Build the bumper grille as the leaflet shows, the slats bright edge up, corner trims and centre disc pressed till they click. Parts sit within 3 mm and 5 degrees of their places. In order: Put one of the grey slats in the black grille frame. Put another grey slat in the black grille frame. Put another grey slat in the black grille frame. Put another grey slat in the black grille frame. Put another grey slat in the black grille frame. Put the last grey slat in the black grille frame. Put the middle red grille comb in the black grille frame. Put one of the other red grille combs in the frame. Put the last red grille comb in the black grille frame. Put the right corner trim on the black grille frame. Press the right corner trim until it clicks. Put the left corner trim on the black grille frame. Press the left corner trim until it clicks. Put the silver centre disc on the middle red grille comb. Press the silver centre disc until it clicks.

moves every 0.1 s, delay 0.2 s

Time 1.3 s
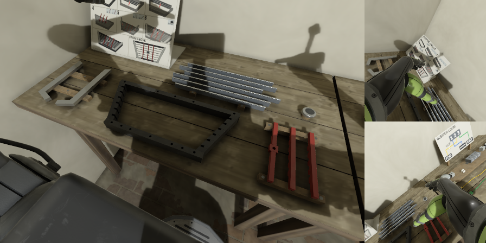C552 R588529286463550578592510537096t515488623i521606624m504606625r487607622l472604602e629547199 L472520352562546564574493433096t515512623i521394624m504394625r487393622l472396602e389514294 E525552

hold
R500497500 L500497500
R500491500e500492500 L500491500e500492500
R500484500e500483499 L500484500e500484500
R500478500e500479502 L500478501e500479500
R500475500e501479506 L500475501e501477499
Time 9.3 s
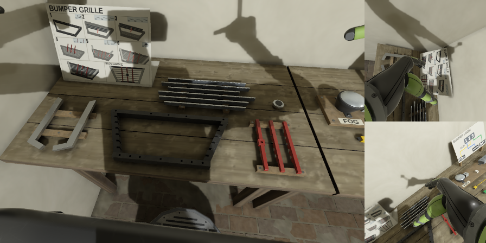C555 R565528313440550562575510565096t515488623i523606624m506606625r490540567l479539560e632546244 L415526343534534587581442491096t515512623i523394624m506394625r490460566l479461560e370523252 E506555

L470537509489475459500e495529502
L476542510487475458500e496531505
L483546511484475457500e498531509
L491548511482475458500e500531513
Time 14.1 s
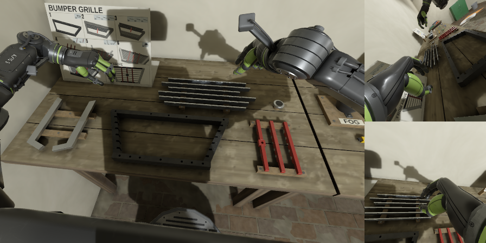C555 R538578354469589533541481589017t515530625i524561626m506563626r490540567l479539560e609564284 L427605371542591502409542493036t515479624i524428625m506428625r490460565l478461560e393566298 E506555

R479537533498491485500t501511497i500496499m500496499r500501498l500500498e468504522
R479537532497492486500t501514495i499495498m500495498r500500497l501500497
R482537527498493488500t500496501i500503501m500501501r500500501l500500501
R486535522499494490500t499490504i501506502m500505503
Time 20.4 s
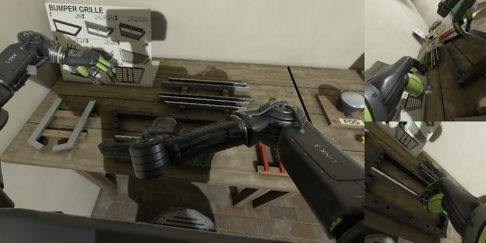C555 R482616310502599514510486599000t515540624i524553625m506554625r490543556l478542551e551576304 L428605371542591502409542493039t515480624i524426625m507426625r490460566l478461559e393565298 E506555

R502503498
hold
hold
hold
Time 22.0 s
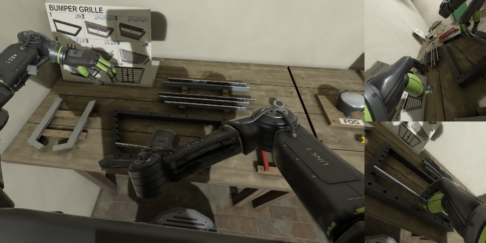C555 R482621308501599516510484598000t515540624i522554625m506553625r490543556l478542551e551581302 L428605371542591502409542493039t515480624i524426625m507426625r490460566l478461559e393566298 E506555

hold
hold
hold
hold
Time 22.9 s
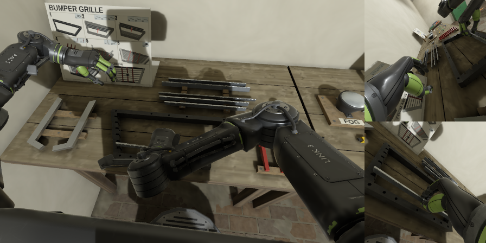C555 R483620307501599516510484598000t515540624i522554625m506553625r490543556l478542551e551577304 L428605371542591502409542493039t515480624i524426625m507426625r490460566l478461559e393566298 E506555

hold
R501499499500499501500
R501499499499497501500e506504499
R502500499499497501500e507507497
R502502499499498501500e506509496
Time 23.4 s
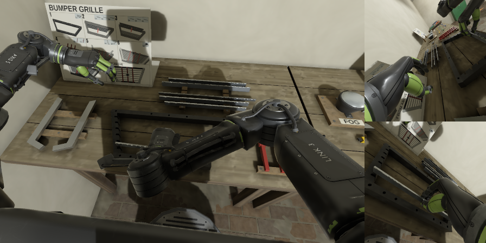C555 R482620307500599516509484598000t515540624i522554625m506553625r490543556l478542551e551577304 L428605371542591502409542493039t515480624i524426625m507426625r490460566l478461559e393566298 E506555

R501503499e504510496
R501504499e502510496
R501503499e501509496
R501504498e502509496
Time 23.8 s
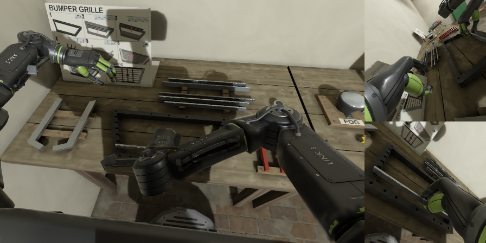C555 R483621307499599514506486599000t515540624i522554625m506553625r490543556l478542551e554581302 L428605371542591502409542493039t515480624i524426625m507426625r490460566l478461559e393566298 E506555

R501503499e501507496
hold
Rm498483491
hold
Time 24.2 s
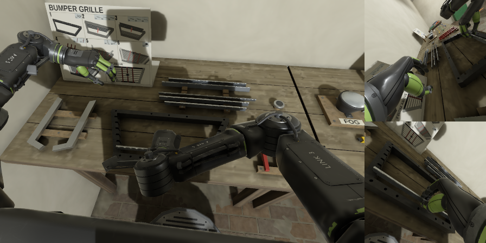C555 R483623307499599514506486599000t515540624i522554625m506553625r490543556l478542551e555584300 L428605371542591502409542493039t515480624i524426625m507426625r490460566l478461559e393566298 E506555

hold
R500502499m497482490
R500505499
R501506499
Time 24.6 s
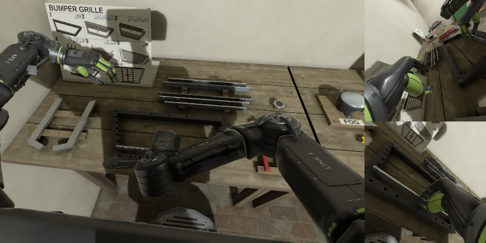C555 R483623307499599514506486599000t515540624i522554625m508553625r490543556l478542551e555585300 L428605371542591502409542493039t515480624i524426625m507426625r490460566l478461559e393566298 E506555

R501505499t504530485i498484493m499486493
R501503500499500500500t501511496i500495498m500495498
R501501500t500499500i499501500m499501500
R501501500t499497500i498503500m498503500
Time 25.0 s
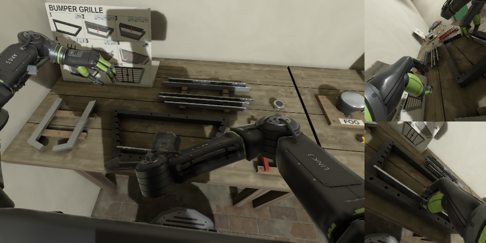C555 R483625308499599514506486599000t515540624i523554625m508553625r490543556l478542551e555586299 L428605371542591502409542493039t515480624i524426625m507426625r490460566l478461559e393566298 E506555

R501501501t500495500i500505500m499505500
Rt500494500i500506500m500507500r500498504l500498504
Rt500494500i501504500m500505500l500499503
Rt501494500m500502500r500498507l501498506
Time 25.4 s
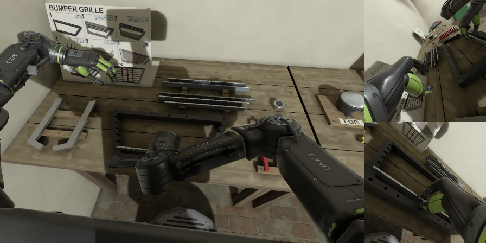C555 R482625308498599513506487599005t515537624i522557625m507556625r490543556l478542551e555586300 L428605371542591502409542493039t515480624i524426625m507426625r490460566l478461559e393566298 E506555

Rr500500504l500500503
R501501497i501500500r500500504l500500503
R501494497l500500502
R501485498r500500502
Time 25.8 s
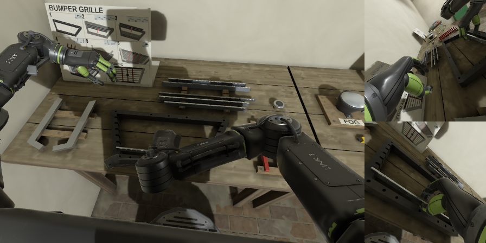C555 R482625308498599513506487599013t515532624i523561625m507561625r490541562l478540556e555585300 L428605371542591502409542493039t515480624i524426625m507426625r490460566l478461559e393566298 E506555

R501474499e496489506
R502469500r500499502l501499501e496475512
R506472507501500500500t500506499i499498500m499497499r500499501e503463516
R513479517t500503500i500499500m500499500e514459515
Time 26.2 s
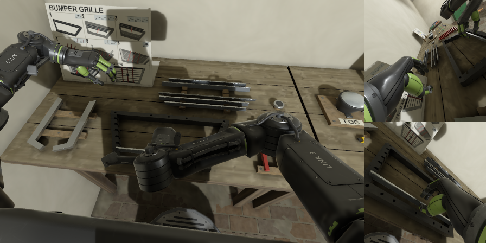C555 R483619308499599513506487599016t515529624i524560625m507561625r490541565l478540558e555583301 L428605371542591502409542493039t515480624i524426625m507426625r490460566l478461559e393566298 E506555

R523489528501501500500t500505499i500498499m500498499e528463510
R530497537502501500500t499501500i500501500m500501500e537475503
R533501541503501500500t500503500i500499500m500499500e539487497
R534502541t501508498i499496499m500496499r500500497l500501498e538491494
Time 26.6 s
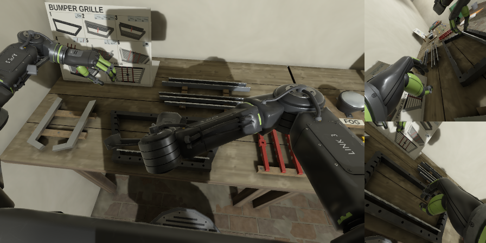C555 R488610316499599515506485599011t516533624i524559625m507559625r490540566l479539559e561567307 L428605371542591502409542493039t515480624i524426625m507426625r490460566l478461559e393565298 E506555

R534502541502500499500t500499501i500501501m500501501r500500501l500500501
R533503541503500499500i500502501r500500501l500500501
R533502541503501499500t499495501m500503501
R534502541503501499500
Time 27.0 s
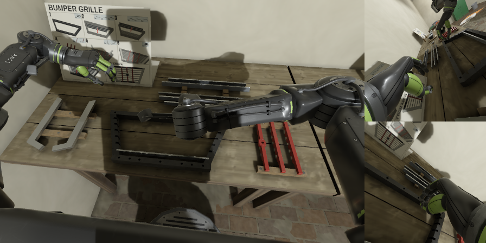C555 R502612334500598518507483598004t516538623i523557625m506557624r490540565l479539558e577562304 L428605370542591502409542493039t515480624i524426625m507426625r490460566l478461559e393565298 E506555

R531505537503501500500
R527508532
R518513521502500500500
R509516509
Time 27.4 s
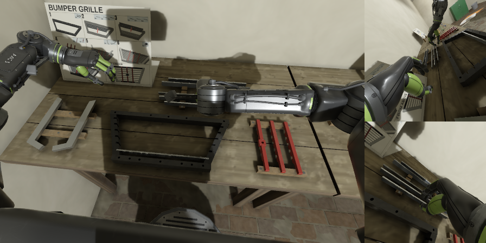C555 R516614353502598521508479597011t515534624i523560626m506560625r490540566l479539560e588561300 L428605370542591502409542493039t515480624i524426625m507426625r490460566l478461559e393565298 E506555

R503512501
R501504499
hold
hold
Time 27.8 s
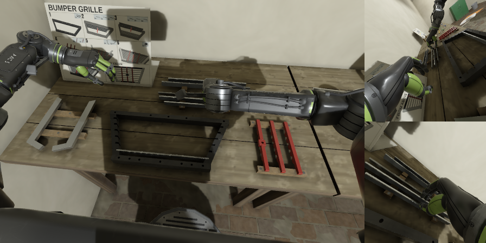C555 R520620359502597523508477597011t515533624i523560626m506560625r490540566l479539560e590564298 L428605370542591502409542493039t515480624i524426625m507426625r490460566l478461559e393565298 E506555

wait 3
R501500498
hold
R501499499
hold
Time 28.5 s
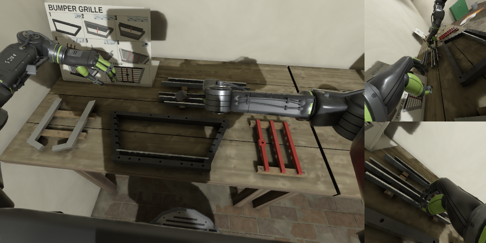C555 R520620359502597523508477597011t515533624i523560626m506560625r490540566l479539560e590564298 L428605370542591502409542493039t515480624i524426625m507426625r490460566l478461559e393565298 E506555

hold
R500503499
R500508499
R500510499
R500509499
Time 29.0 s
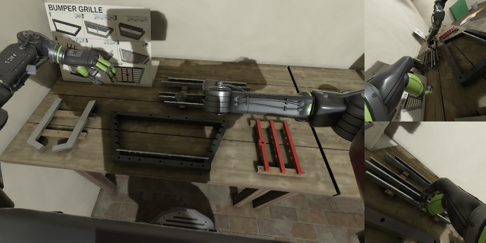C555 R520621359502597523508477597011t515533624i523560626m506560625r490540566l479539560e590565298 L428605370542591502409542493039t515480624i524426625m507426625r490460566l478461559e393565298 E506555

R501509499
R501508499e497502501
R501505498
hold
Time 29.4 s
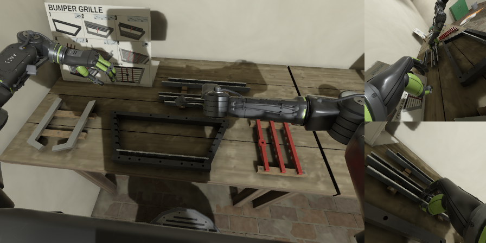C555 R520626359501597523508477597011t515533624i523560626m506560625r490540566l479539560e589568298 L428605370542591502409542493039t515480624i524426625m507426625r490460566l478461559e393565298 E506555

R501500499
Rt500503500i500496500m500497500
Rt500505500i500494500m500495500
Ri500494500m500495500
Rt500499500i500494500m500495500
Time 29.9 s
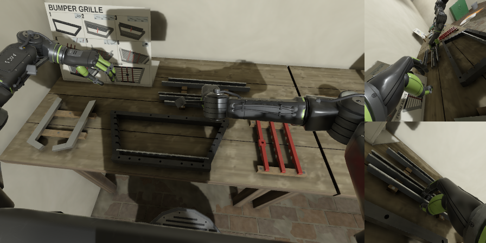C555 R520627359502597523508477597010t515534624i523559626m506559625r490540566l479539560e589568298 L428605371542591502409542493039t515480624i524426625m507426625r490460566l478461559e393565298 E506555

Rt500504499i500497499m500498499
Rt502520492i498490495m499492495r500500498l500500498
Rt505535483i496484491m498487491r500500497
Rt506540477i495482489m498484490r500500497l501500497
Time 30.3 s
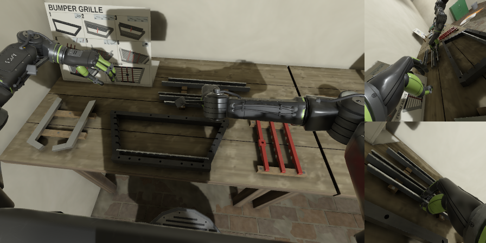C555 R520627359501597523508477597003t515535625i524553627m507553625r490540566l479539560e589568298 L428605371542591502409542493039t515480624i524426625m507426625r490460566l478461559e393565298 E506555

Rt506539478r500500497
Ri493483491r500500497l501501497
R500491500500500500500t505537479i494482490r500500497
R500483500i494481490r500500497l500500498
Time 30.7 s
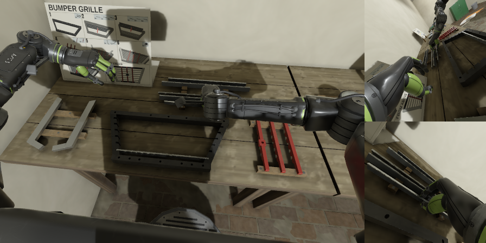C555 R520627359502597523508477597000t515538623i525552625m506552624r490540563l479539557e589568298 L428605371542591502409542493039t515480624i524426625m507426625r490460566l478461559e393565298 E506555

R501475500r500500497l500500498
R501471498
R496471493e499484504
R490476486499500500500r500501498l500501498
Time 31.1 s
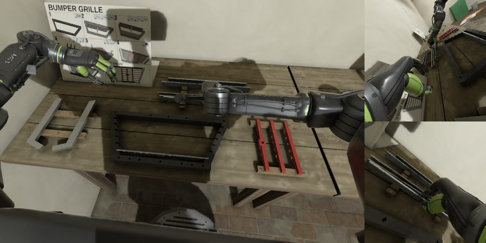C555 R520619359502597523508477597000t516539623i523553625m507552624r490540559l479540553e590563299 L428605370542591502409542493039t515480624i524426625m507426625r490460566l478461559e393565298 E506555

R481485476498500500500
R473494466498500501500
R469500460497500501500m498485491r499502499l500501499e476505509
R468501459e471505510
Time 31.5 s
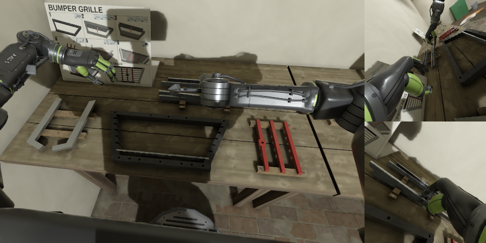C555 R515611353502598521508479597000t516539623i523553625m507552624r491541557l479541551e588560301 L428605370542591502409542493039t515480624i524426625m507426625r490460566l478461559e393565298 E506555

R468501459497500500500e468508509
R468501459497500500500e466509508
R468500460497500501500e463510506
R468501460497500501500e461511504
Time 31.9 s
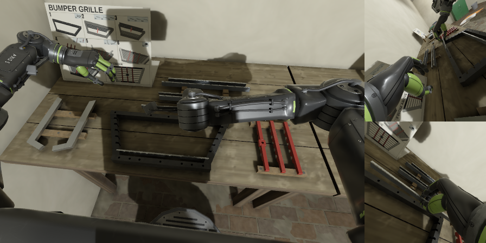C555 R501612336501598518508482598000t515539623i523553625m505552624r490542556l478542551e576563304 L428605370542591502409542493039t515480624i524426625m507426625r490460566l478461559e393565298 E506555

R471504463497500500500e462511502
R476508468498500500500
R485512478e479519495
R493515489e491523493
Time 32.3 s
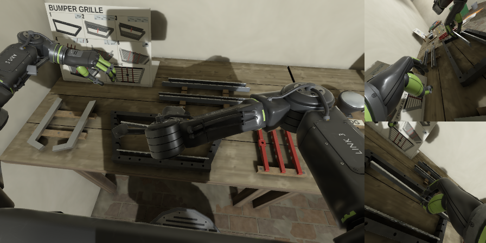C555 R488613319500599514508487599000t515539623i523553625m505552624r490542556l478542551e560568306 L428605371542591502409542493039t515480624i524426625m507426625r490460566l478461559e393566298 E506555

R499512496499500500500t504536480r500501500e498515495
Re500506498
hold
hold
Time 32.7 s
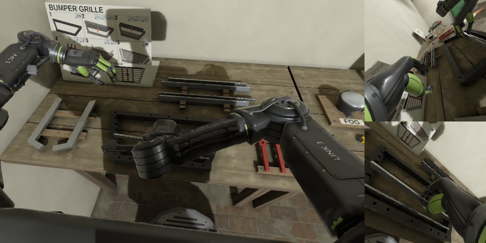C555 R483619313500599512509488599000t515539623i523553625m505552624r490543556l478542551e555576304 L428605371542591502409542493039t515480624i524426625m507426625r490460566l478461559e393565298 E506555

R500500498
R500502498500498499500
R500504497500497498500e499507497
R500504498500497498500e499509496
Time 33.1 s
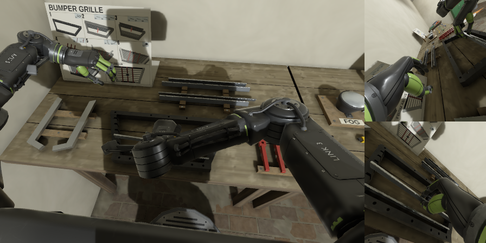C555 R483619313500599512509488599000t515539623i523553625m505552624r490543556l478542551e555576304 L428605371542591502409542493039t515480624i524426625m507426625r490460566l478461559e393565298 E506555

R500504498500498499500e499508496
R500504498e500507497
R500504499
R501504499
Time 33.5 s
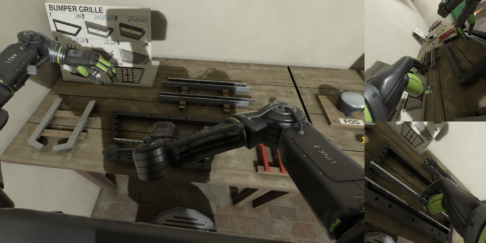C555 R483621312502599512504488599000t515539623i523553625m505552624r490543556l478542551e555580302 L428605371542591502409542493039t515480624i524426625m507426625r490460566l478461559e393566298 E506555

R501503499
R501502499t503536480i495479489
hold
hold
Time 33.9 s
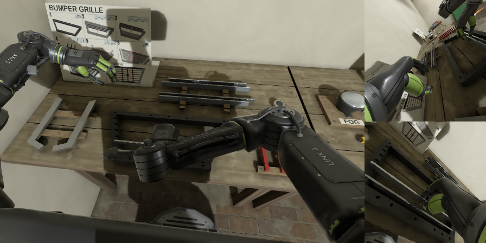C555 R483623312502599512505488599000t515539623i523553625m505552624r490543556l478542551e555581302 L428605371542591502409542493039t515480624i524426625m507426625r490460566l478461559e393566298 E506555

R501501499
R501504499
R501506499
R501505499t502528487i496484493m500488494
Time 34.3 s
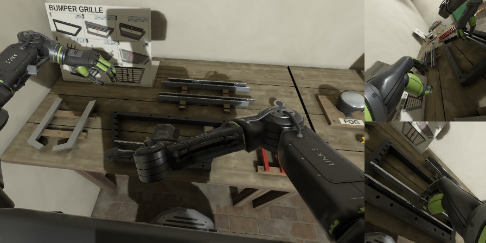C555 R483624312502599512505488599000t515539623i524553625m505552624r490543556l478542551e555581302 L428605371542591502409542493039t515480624i524426625m507426625r490460566l478461559e393566298 E506555

Rt500510497i499494498m500496498
R501500500t500499500i500501500m501501500
R501499501t500498500i499503500m501503500
Rt500496500i500505500m500505500
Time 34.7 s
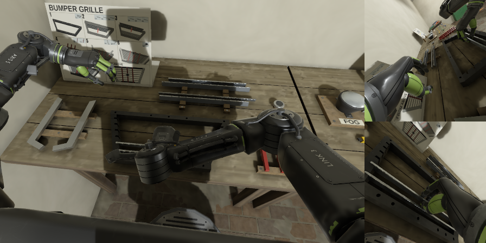C555 R483626312502599512505488599000t515538624i525553625m503552624r490543556l478542551e555582301 L428605371542591502409542493039t515480624i524426625m507426625r490460566l478461559e393566298 E506555

R501498500t500498499i500504500
Rt500498499m500502500
hold
hold
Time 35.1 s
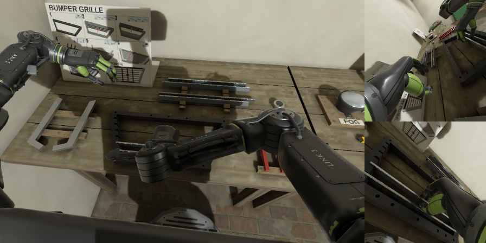C555 R483626313502599512505488599008t515534624i524557625m504557624r490543556l478542551e555582301 L428605371542591502409542493039t515480624i524426625m507426625r490460566l478461559e393566298 E506555

R501494499
R501487498
R501480498
R500474499t500501501i500502500m501501501r500499502l500499501e497488506
